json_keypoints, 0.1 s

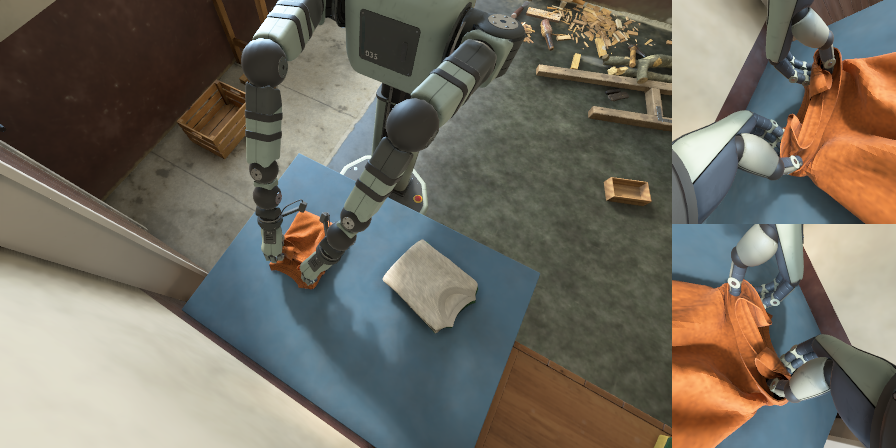R 614 -55 872, -4 -3 -100, 90 44 -5, 10, tips 12 27 104, 17 50 104, 3 50 105, -11 50 102. L 611 62 873, -5 2 -100, -90 44 6, 16, tips 12 -25 104, 18 -54 105, 3 -54 105, -11 -54 102. Base. Camera 744 256 1748, -30 -23 -93, -51 86 -5
{"right": {"points": [618.2, -51.7, 991.4, 600.0, -61.8, 872.3, 627.4, -48.5, 870.9], "thumb": [12.0, 27.4, 104.1], "index": [17.4, 50.4, 104.2], "middle": [3.1, 50.5, 104.8], "ring": [-10.6, 50.3, 101.9]}, "left": {"points": [617.1, 59.0, 993.3, 594.8, 69.4, 874.5, 627.1, 53.6, 872.5], "thumb": [12.2, -25.0, 104.4], "index": [17.8, -53.7, 104.9], "middle": [3.2, -53.6, 104.8], "ring": [-10.9, -53.8, 102.4]}, "base": [0.0, 0.0, 0.000]}

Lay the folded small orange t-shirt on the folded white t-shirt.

{"right": {"points": [611.6, -52.5, 991.5, 594.2, -61.7, 871.6, 629.0, -45.1, 871.4], "thumb": [12.6, 24.7, 104.0], "index": [17.4, 54.0, 105.0], "middle": [3.1, 54.9, 104.8], "ring": [-10.6, 54.8, 102.0]}, "left": {"points": [610.0, 59.5, 994.3, 590.0, 69.4, 874.5, 627.7, 51.4, 874.0], "thumb": [12.2, -22.1, 104.4], "index": [17.8, -56.5, 104.9], "middle": [3.2, -56.5, 104.8], "ring": [-10.9, -56.1, 102.4]}}
